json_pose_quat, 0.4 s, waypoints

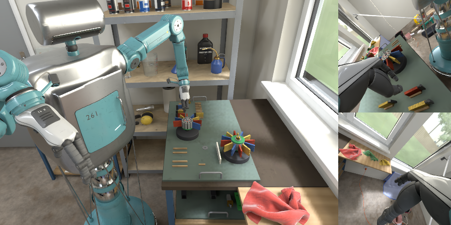R 390 -266 1219, 0 0 -100, 100 0 0, 96, tips 15 -12 123, 21 106 124, 4 106 125. L 171 512 886, 1 -1 -100, -69 72 -1, 6, tips 15 -32 124, 16 -62 126, 6 -43 74. Base. Camera 770 -412 1541, -52 68 -52, 81 58 -6
{"right": {"position": [0.390, -0.266, 1.219], "rotation": [0.000, -0.707, -0.707, 0.000], "gripper": 0.096, "thumb": [0.015, -0.012, 0.123], "index": [0.021, 0.106, 0.124], "middle": [0.004, 0.106, 0.125]}, "left": {"position": [0.171, 0.512, 0.886], "rotation": [0.001, -0.375, 0.927, -0.007], "gripper": 0.006, "thumb": [0.015, -0.032, 0.124], "index": [0.016, -0.062, 0.126], "middle": [0.006, -0.043, 0.074]}, "base": [0.000, 0.000, 0.000]}

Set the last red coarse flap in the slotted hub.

{"right": {"position": [0.390, -0.267, 1.218]}, "left": {"position": [0.153, 0.522, 0.867], "rotation": [0.000, -0.284, 0.959, 0.000], "thumb": [0.015, -0.031, 0.124]}}
